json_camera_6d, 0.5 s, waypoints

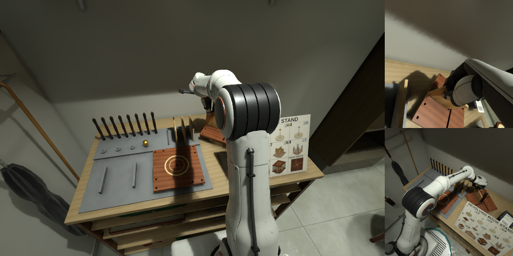R 106 -95 956, 14 71 69, 40 -68 61, 1, tips 21 56 176, 33 79 178, 7 78 178, -14 61 79, -31 59 72. Base. Camera 1568, 0 -74 -67
{"arm": {"position": [0.106, -0.095, 0.956], "rotation": [-0.906, -0.190, 0.378, 0.399, -0.680, 0.615], "gripper": 0.001, "thumb": [0.021, 0.056, 0.176], "index": [0.033, 0.079, 0.178], "middle": [0.007, 0.078, 0.178], "ring": [-0.014, 0.061, 0.079], "little": [-0.031, 0.059, 0.072]}, "base": [0.000, 0.000, 0.000]}

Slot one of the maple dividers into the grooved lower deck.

{"arm": {"position": [0.112, -0.096, 0.963], "rotation": [-0.907, -0.170, 0.386, 0.399, -0.645, 0.652], "gripper": 0.000, "thumb": [0.021, 0.093, 0.159], "index": [0.030, 0.061, 0.170], "middle": [0.007, 0.059, 0.168], "ring": [-0.014, 0.061, 0.079], "little": [-0.030, 0.059, 0.073]}, "base": [0.000, 0.000, 0.000]}
